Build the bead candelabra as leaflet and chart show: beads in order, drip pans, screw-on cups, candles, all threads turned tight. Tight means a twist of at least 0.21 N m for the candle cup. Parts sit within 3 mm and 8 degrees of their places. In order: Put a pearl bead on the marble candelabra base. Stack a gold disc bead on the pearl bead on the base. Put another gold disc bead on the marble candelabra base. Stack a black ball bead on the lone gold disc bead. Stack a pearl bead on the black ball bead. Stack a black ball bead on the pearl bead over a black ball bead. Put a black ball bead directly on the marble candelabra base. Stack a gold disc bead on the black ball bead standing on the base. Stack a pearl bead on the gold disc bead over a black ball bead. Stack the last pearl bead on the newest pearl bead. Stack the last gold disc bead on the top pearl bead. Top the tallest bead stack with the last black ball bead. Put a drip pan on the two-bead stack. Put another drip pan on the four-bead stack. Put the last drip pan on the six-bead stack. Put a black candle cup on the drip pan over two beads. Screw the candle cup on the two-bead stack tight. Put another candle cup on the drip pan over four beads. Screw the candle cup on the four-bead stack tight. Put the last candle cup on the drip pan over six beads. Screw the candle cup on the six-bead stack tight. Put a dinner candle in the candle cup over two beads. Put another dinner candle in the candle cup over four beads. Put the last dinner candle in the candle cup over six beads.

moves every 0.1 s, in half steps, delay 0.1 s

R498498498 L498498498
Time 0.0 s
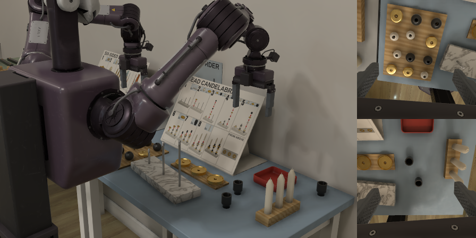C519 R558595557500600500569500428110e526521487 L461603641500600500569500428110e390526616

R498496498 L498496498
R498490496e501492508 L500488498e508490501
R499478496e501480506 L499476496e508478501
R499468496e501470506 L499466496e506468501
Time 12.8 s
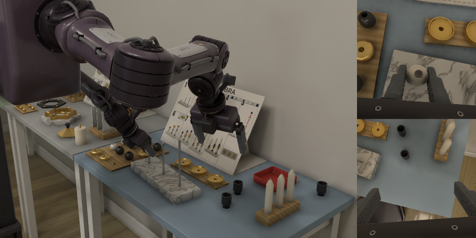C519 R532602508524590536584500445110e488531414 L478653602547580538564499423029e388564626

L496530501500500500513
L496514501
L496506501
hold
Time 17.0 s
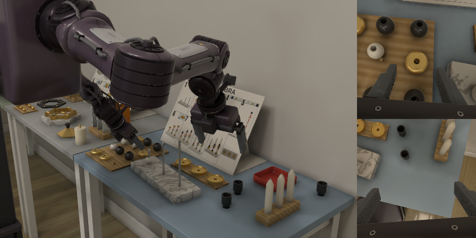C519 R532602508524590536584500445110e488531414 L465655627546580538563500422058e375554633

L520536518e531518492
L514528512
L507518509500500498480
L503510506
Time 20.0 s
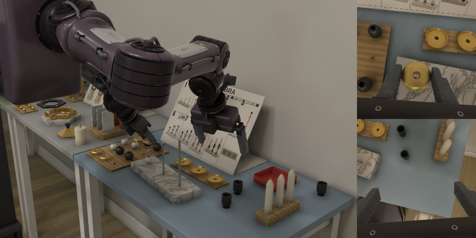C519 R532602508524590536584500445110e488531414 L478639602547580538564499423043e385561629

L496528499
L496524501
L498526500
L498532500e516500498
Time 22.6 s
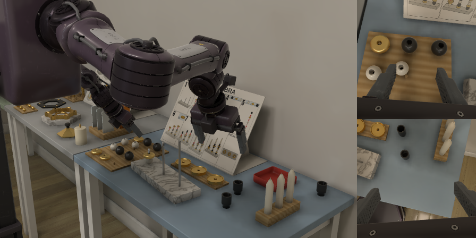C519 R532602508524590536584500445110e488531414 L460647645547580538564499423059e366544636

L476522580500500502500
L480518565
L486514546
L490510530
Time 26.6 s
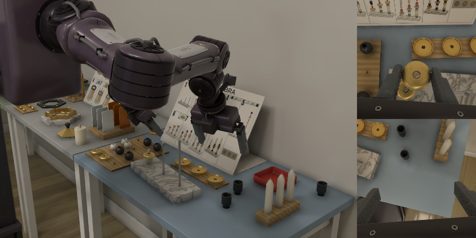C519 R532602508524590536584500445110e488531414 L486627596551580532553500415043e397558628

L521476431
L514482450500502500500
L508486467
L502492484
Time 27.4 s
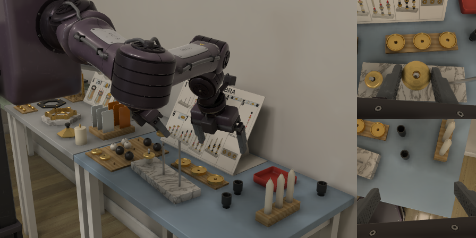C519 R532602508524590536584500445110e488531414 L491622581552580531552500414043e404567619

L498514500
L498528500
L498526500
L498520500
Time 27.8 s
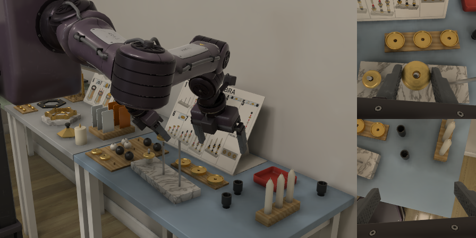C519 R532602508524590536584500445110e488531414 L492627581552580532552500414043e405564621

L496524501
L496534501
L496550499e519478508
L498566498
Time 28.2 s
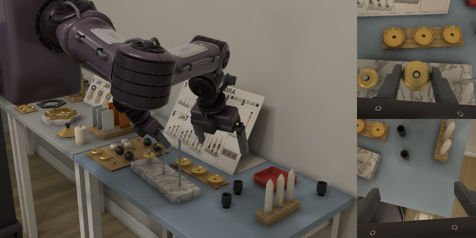C519 R532602508524590536584500445110e488531414 L491635581552580532552500414043e407561622

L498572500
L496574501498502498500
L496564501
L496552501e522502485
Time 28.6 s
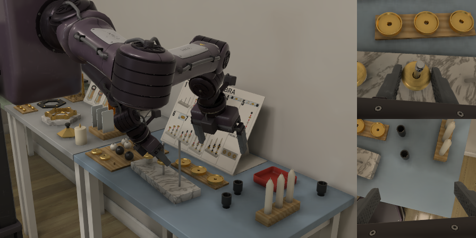C519 R532602508524590536584500445110e488531414 L492651581552579531551500414043e411560620

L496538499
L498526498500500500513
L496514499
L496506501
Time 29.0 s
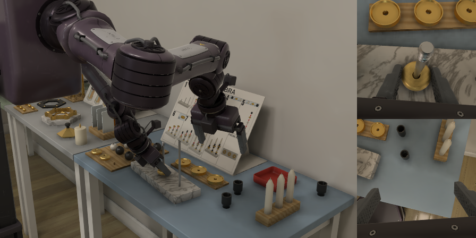C519 R532602508524590536584500445110e488531414 L491658581552579531551500414044e414561618

hold
hold
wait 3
L474488487
L451474478500500500494
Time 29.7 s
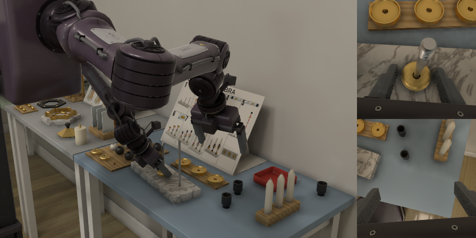C519 R532602508524590536584500445110e488531414 L491658581552579531551500414056e413561618

L444456501e468480532
L450442535e456464546
L466440567e446454549
L485444589e445450545
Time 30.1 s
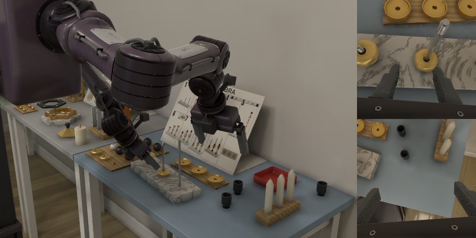C519 R532602508524590536584500445110e488531414 L480647583552580531551500414050e403554628

L493454600e447448539
L491468602e448450533
L489490602e453460524
L489510604e462472515
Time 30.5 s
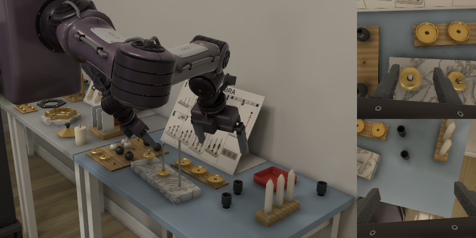C519 R532602508524590536584500445110e488531414 L479639606552580531551500414050e392543636

L489528600e475486507
L490540594500500500500e486494504
L492544580
L495536567
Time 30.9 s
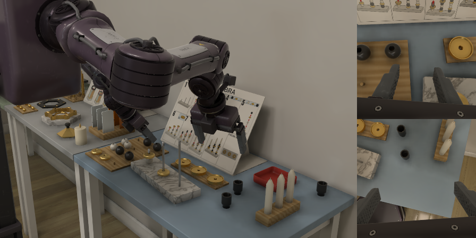C519 R532602508524590536584500445110e488531414 L477646627552580531551500414050e388542637

L492526547
L494516531
L496506515
hold
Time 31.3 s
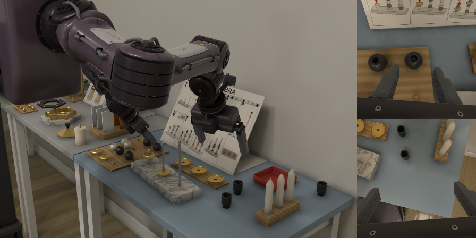C519 R532602508524590536584500445110e487531414 L477652637552580531551500414050e387543636

hold
L507516507
L516532512500500502500
L522538513
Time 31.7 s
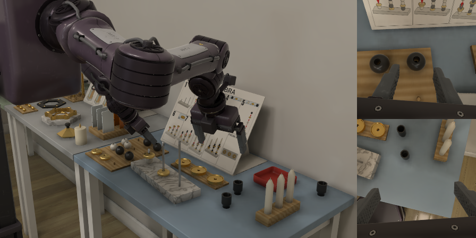C519 R532602508524590536584500445110e488531414 L478654638552580531551500414050e390545635

L522534513e536522485
L513528510e531516488
L509518507500500500480
L505510505
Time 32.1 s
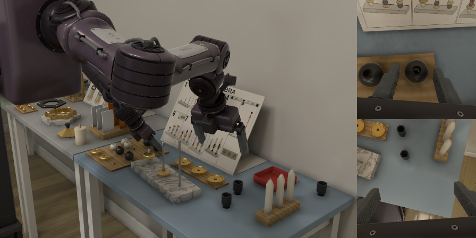C519 R532602508524590536584500445110e487531414 L483662641551580531551500414050e396549633

L502504502
hold
hold
hold
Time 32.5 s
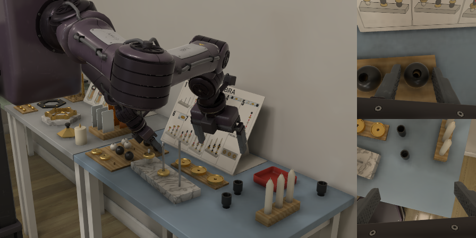C519 R532602508524590536584500445110e487531414 L483663641551580531551500414035e397550632

hold
hold
L498498500500500498493
hold
L496500501500500500504
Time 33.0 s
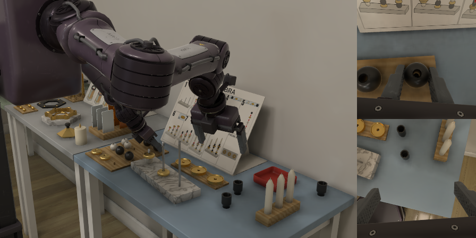C519 R532602508524590536584500445110e487531414 L483663641552580531551500414035e396550632

hold
L498484498
L498458496
L500438482
L504430453e492466513
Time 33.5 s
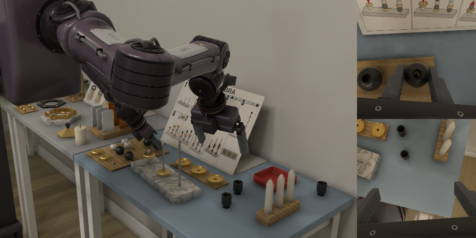C519 R532602508524590536584500445110e487531414 L483657641551580531551500414035e393546635

L509430428e503472508
L511440416e508484503
L513446410e516496498
L513448410e524500495
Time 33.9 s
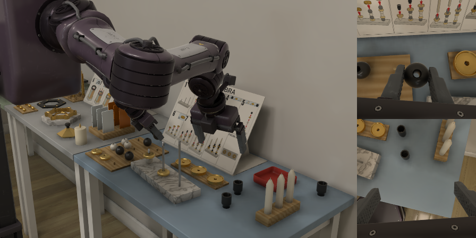C519 R532602508524590536584500445110e487531414 L485643624551580531551500414035e394542636

L513448410e531504492
L511448410e536512485
L510448408e542520480
L510452408502500500500e551526473
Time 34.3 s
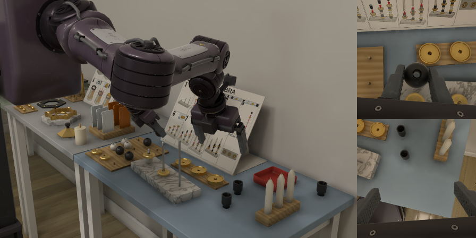C519 R532602508524590536584500445110e488531414 L488631604552580531551500414035e401544633

L511462414e554534467
L508476424e550536463
L506488441e540532467
L505496457e531524474
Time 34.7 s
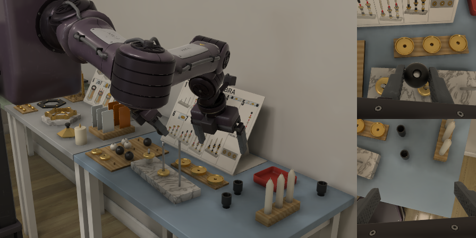C519 R532602508524590536584500445110e488531414 L491624585552580531551501414035e411551625

L501500474
hold
hold
hold
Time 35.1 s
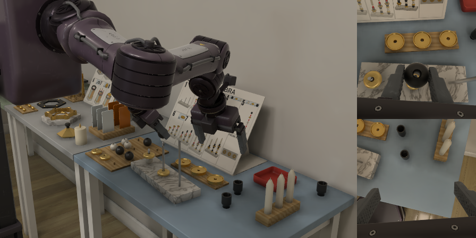C519 R532602508524590536584500445110e488531414 L491624581552580531551501414035e414553623

L496498501
L496504501
L498516500498500500500
L498522500
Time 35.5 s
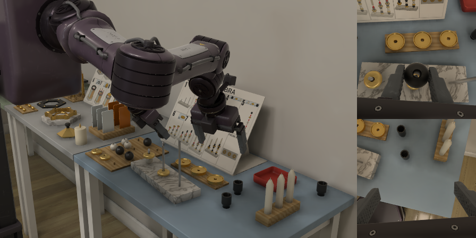C519 R532602508524590536584500445110e488531414 L491625581551580531551501414035e413553623

L496520501
L496530501
L496546501e508494499
L496560501e515494494
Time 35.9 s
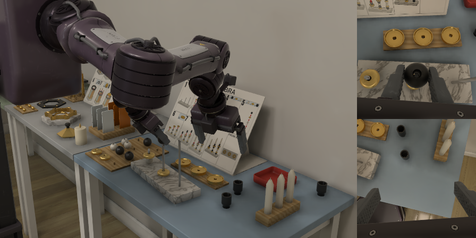C519 R532602508524590536584500445110e488531414 L491632581551580531551500414035e414553623

L498570500e519500488
L498570500e518504486
L496562499e518506484
L496548499e514508486
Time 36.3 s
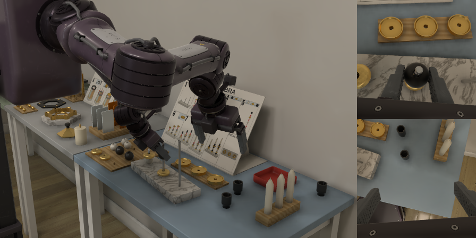C519 R532602508524590536584500445110e488531414 L492647581551580531551501414035e418554620

L496534499e511508489
L496520501500500500514
L498510500
hold
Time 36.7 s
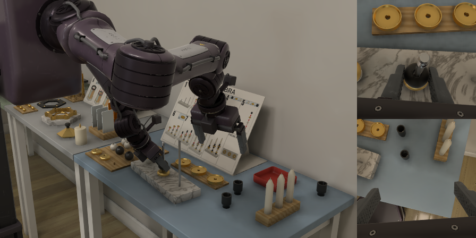C519 R532602508524590536584500445110e488531414 L491654581551580531551500414035e419555618

L496500499
hold
hold
hold
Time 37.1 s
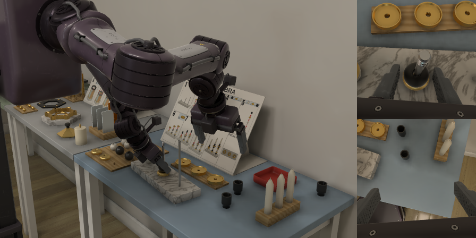C519 R532602508524590536584500445110e488531414 L491654581551580531551500414049e419555618

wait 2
L485480494
L470460490500498498496
R496498501 L450452506500494498500
L433458529500490500500e452486536
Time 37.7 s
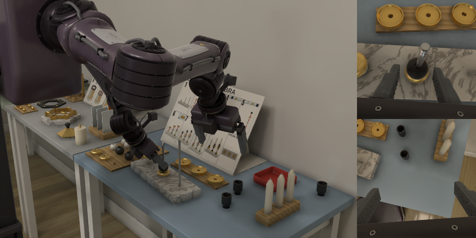C519 R532602508524590536584500445110e488531414 L485647580551580532553500415048e414554622

L430474551500486500500e449478539
L433490571500484500500e444474535
L436498581500482500500e446468535
L440502582500482500500e439474530
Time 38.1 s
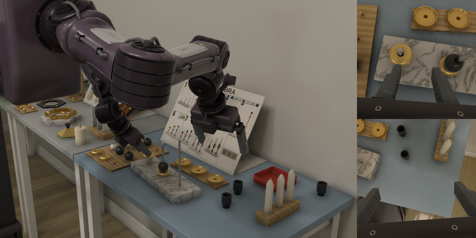C519 R532602508524590536584500445110e488531414 L471644595547580537562499422045e402548631

L447504586502482500500e433480525
L453508591502482500500e442478520
L464514593500482500500e459478513
L472518594500482500500
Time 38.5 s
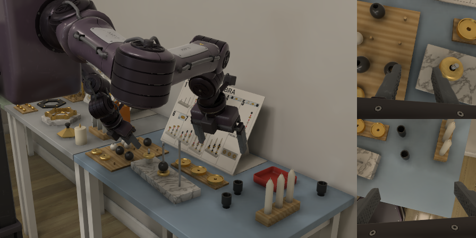C519 R532602508524590536584500445110e488531414 L461646615541580544573500431045e389543636

L478518592500482500500e458500505
L479518587500484500500e462504503
L480516577500486500500
L484512563500488498500
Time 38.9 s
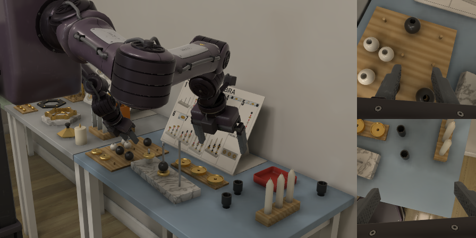C519 R532602508524590536584500445110e488531414 L457650634535580548581500441045e382543637

L490508546500492498500
L494506529500494500500
L494502515
hold
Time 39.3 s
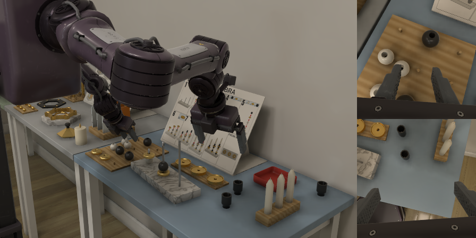C519 R532602508524590536584500445110e488531414 L456652642533580550584499445045e380543637

hold
hold
L496502501502490500500
L494506503502480500500
L493510505500472500500
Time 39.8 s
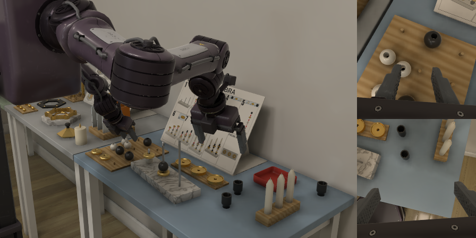C519 R532602508524590536584500445110e488531414 L456652642531580552586500450045e381545636

L493512505500466500500
L491512505500464500500e505554477
L491510505500464500500e496564470
L487512508500464500500e498564466
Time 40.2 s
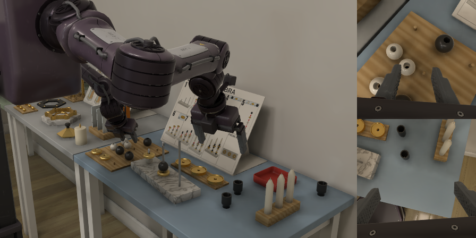C519 R532602508524590536584500445110e488531414 L454655643516580558596500473045e381557632

L489514507500466500500e504558465
L491516509500470500500e506550467
L491518511502476500500e506540471
L494522515502486500500e504526481
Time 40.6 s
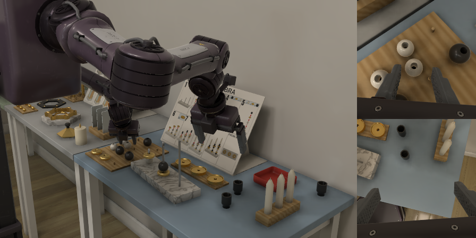C519 R532602508524590536584500445110e488531414 L453659645501580560600500498045e381568625

L496520517500496500479e501512490
L498514512e499506494
L499506506e499504496
hold
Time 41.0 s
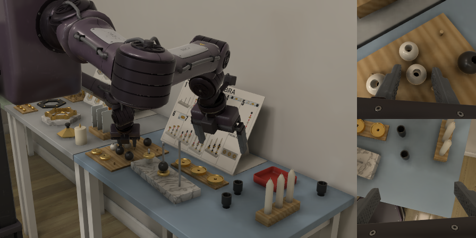C519 R532602508524590536584500445110e488531414 L452663648498580560600500502033e381570623

hold
L498500498
L498500500500500500493
L498500500500500500504
hold
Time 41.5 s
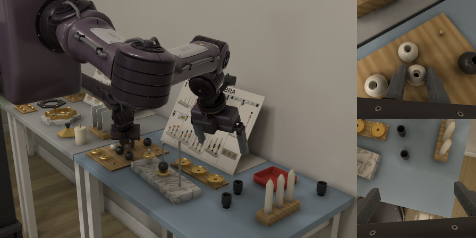C519 R532602508524590536584500445110e488531414 L452663648499579561600500502029e381570623

hold
L498472498e483504496
L503444492500502500500e471508494
L516434468500508500500e483510492
L532438439500516500500
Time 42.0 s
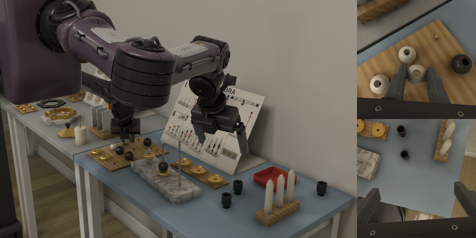C519 R532602508524590536584500445110e488531414 L454653645501580560600500499029e376571622

L545446424502520500500
L550456415500522500500
L551460413500522500500
L551462413500522500500
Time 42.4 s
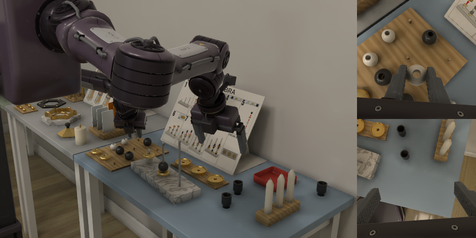C519 R532602508524590536584500445110e488531414 L466642624512580559598500480029e379576616

L549460413500522500500
L549460413500522500500
L549460413500522500500e545526462
L549462413500524500500e549522459
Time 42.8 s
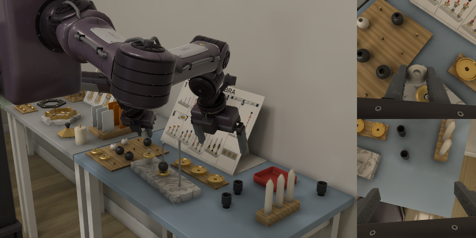C519 R532602508524590536584500445110e488531414 L476634607521580557594500465029e387583608

L549462413500524498500e547518460
L548462417500522498500
L541466426500518500500
L532472437500516500500
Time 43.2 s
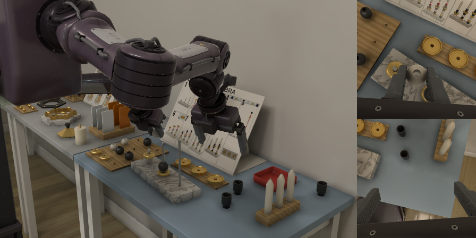C519 R532602508524590536584500445110e488531414 L487626588530580552587500450029e397587598

L522480455500512498500
L515486472500508498500
L506492487500504500500
L499496496
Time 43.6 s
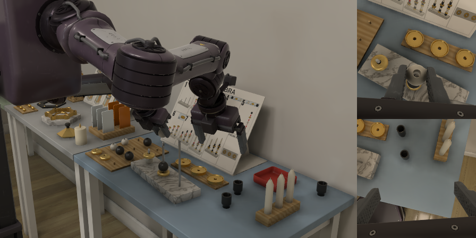C519 R532602508524590536584500445110e488531414 L491623581534580550583500445029e401587595

hold
hold
hold
L496512502
L496526502
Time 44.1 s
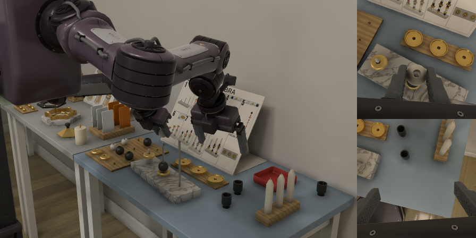C519 R532602508524590536584500445110e488531414 L491624581534580550583500445029e401586596

L496526502
L498524500
L498538498
L496554499
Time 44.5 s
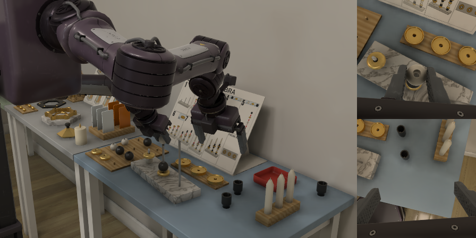C519 R532602508524590536584500445110e488531414 L491632581534580551583500445029e403583601

L496560501
L498558500
L498546500
L496530499500500500514e520486501
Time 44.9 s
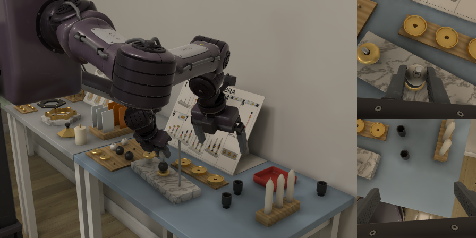C519 R532602508524590536584500445110e488531414 L491644581533579551583500445029e408577606

L496514501e516492498
L498504500
L496502501
hold
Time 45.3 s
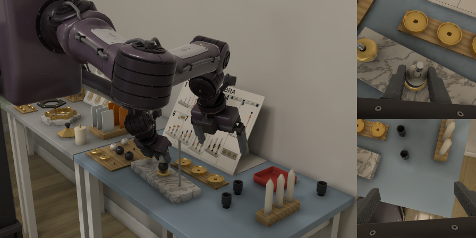C519 R532602508524590536584500445110e488531414 L491647581533579551583500445043e410576606

L498498500
hold
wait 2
L483488480
L465478464500500500508
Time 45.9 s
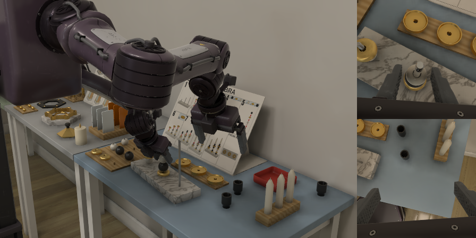C519 R532602508524590536584500445110e488531414 L491646581533579551583500445043e409578605

L443478479
L427480511500500500500
L426488548
L431500575
